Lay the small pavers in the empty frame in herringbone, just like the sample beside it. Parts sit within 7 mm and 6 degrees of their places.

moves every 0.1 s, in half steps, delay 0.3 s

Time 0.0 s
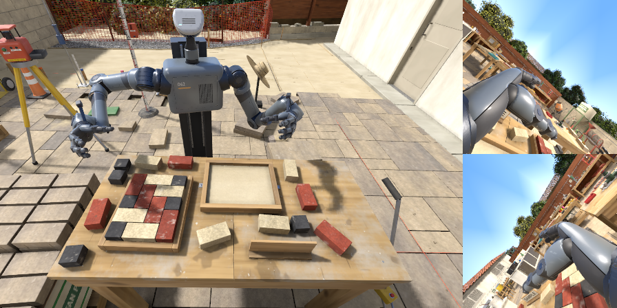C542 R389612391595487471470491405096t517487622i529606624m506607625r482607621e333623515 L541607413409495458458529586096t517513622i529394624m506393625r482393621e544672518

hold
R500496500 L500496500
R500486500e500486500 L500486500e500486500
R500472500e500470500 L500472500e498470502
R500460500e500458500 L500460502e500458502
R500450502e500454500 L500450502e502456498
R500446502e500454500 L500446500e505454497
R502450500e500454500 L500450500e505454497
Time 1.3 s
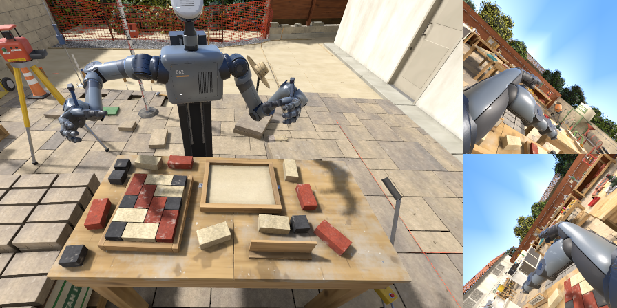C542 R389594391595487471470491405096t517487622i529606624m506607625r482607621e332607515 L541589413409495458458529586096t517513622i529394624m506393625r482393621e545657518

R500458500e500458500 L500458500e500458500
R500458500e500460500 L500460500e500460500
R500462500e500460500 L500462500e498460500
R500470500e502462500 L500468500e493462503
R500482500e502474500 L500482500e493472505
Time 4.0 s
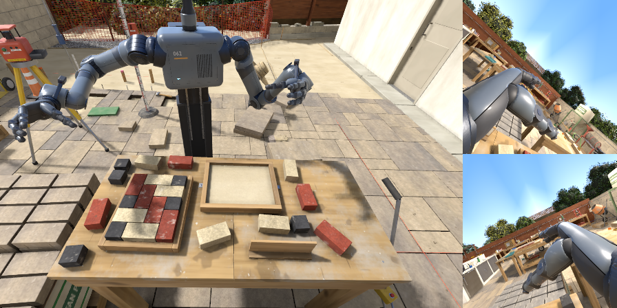C542 R369591374574530440455456422096t517487622i529606623m506607625r482607621e335599510 L541572413409495458458529586096t517513622i529394623m506393625r482393621e544638518

R461562476512504554500e517536472
R467564481514498555500e517536470
R474566484516494555500e517534468
R482566487516488553500e519534467
R491564491516480553500e520532465
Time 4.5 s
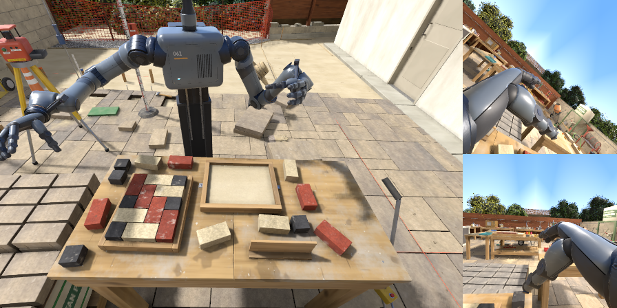C542 R355607366545562436471442423096t517487622i529606623m506607625r482607621e338608504 L541572413409495458458529586096t517513622i529394624m506393625r482393621e544638518

R499564492514474551500e520530463
R505560493513468549500e522526463
R513554496511462546500e522524461
R521548497507458544500e522522461
R527542498506454539500e522520461
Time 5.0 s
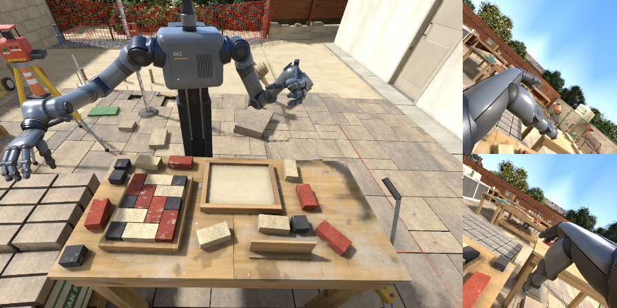C542 R350626363516585450511449415096t517487622i529606623m506607625r482607621e343617494 L541572413409495458458529586096t517513622i529394624m506393625r482393621e544638518

R533536499502452537500e522516461
R535532497499450532500e522516463
R537526496495448530500e522514463
R539522496494450525500e522510465
R541516498490452523500e521508467
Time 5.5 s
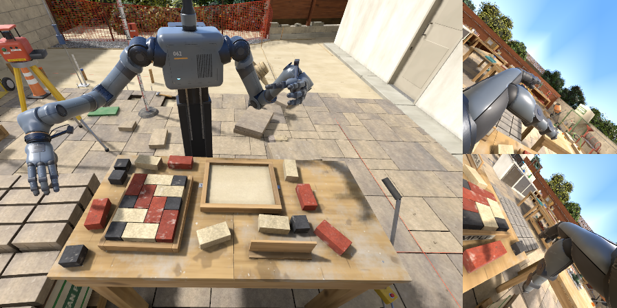C542 R355639363499591459560467427096t517487622i529606623m506607625r482607621e349623484 L541572413409495458458529586096t517513622i529394624m506393625r482393621e544638518

R541512498489452518500e521508471
R537508498490456515500e519506471
R535504497488460512500e516504474
R533504497488464510500e514504478
R529502498489468508500e513502480
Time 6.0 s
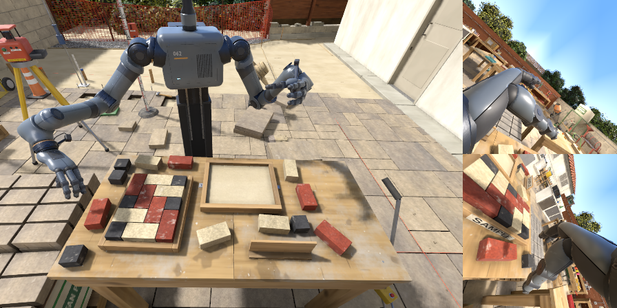C542 R366645362499588452592481465096t517487622i529606623m506607625r482607621e355626475 L541572413409495458458529586096t517513622i529394624m506393625r482393621e544638518

R525500498491474507500e511502483
R520498499491480505500e508502487
R516500501493484503500e507502491
R508498499496490501500
hold
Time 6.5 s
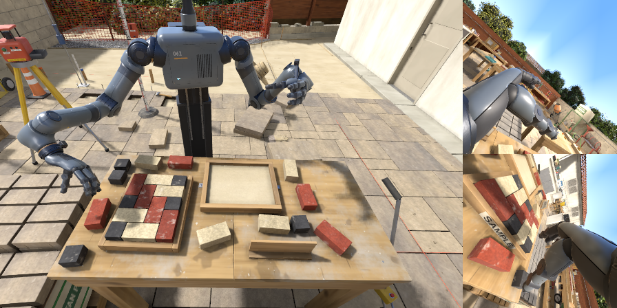C542 R374645361508582444599489497096t517487622i529606623m506607625r482607621e359626469 L541572412409495458458529586096t517513622i529394624m506393625r482393621e544638518

R500500500
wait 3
Lm500508500r500502501
Lm500530495r502525501
Lm500553475r505554485
Li500501500m500551455r504559459
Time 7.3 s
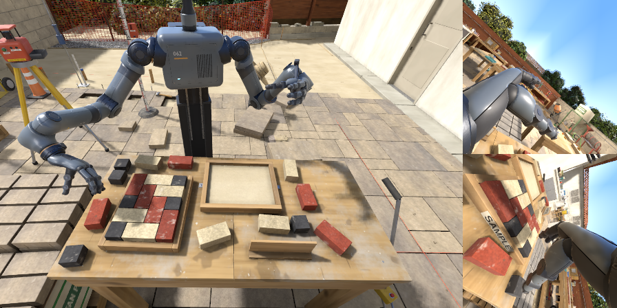C542 R377645361511581442599490506096t517487622i529606623m506607625r482607621e360627468 L541572413409495458458529586096t517513622i529394623m506393625r482393621e544638518

Lm500530458r502538447
hold
hold
Lm500500498r500500496
L500502498500500498500t500497501i499508501
